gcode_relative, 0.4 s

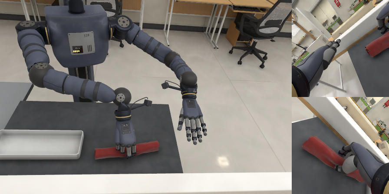R 677 66 22, 1 0 -100, 99 -15 1, 28, tips 15 22 125, 24 65 126, 7 65 125, -10 41 64, -21 39 58. L 703 299 80, 32 -12 -94, -88 32 -34, 28, tips 56 -104 74, 27 -144 97, 4 -150 106, -17 -142 102, -40 -123 85. Base. Camera 1142 -124 739, -68 35 -65, 38 92 9

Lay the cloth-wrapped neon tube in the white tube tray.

T1 G91 G1 X1.4 Y-0.3 Z0.0 A0.0 B0.0 C0.0 S12.7
T1 M100 (thumb) 0.0 2.6 -0.6
T1 M100 (index) -0.1 -1.0 -0.7
T1 M100 (middle) 0.0 -1.5 -0.6
T1 M100 (ring) 0.1 -0.1 -3.0
T1 M100 (little) 0.6 0.1 -2.4
